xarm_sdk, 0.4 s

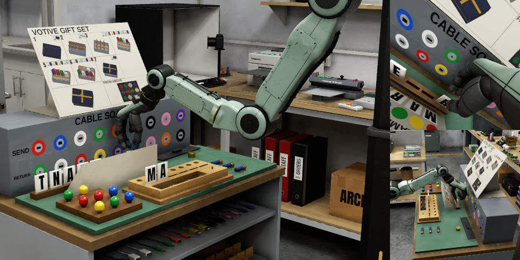R 735 5 103, -1 1 -100, 99 -17 -1, 20, tips 19 36 149, 31 76 150, 8 76 149, -13 49 80. Base. Camera -462 1568 627, 51 -83 -24, -85 -52 1
arm.set_servo_cartesian([735.3, 4.9, 102.9, -179.1, -0.2, 80.3])
arm.set_gripper_position(148)
arm.move_thumb(19.4, 36.5, 148.9)
arm.move_index(30.8, 75.6, 149.9)
arm.move_middle(8.2, 75.9, 149.5)
arm.move_ring(-13.3, 48.6, 79.6)
base.move(0.0, 0.0, 0.0)

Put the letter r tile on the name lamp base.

arm.set_servo_cartesian([734.4, 5.7, 76.6, -179.7, -0.2, 80.2])
arm.move_thumb(19.5, 35.8, 148.9)
arm.move_index(30.8, 75.1, 149.9)
arm.move_ring(-13.3, 48.2, 79.2)
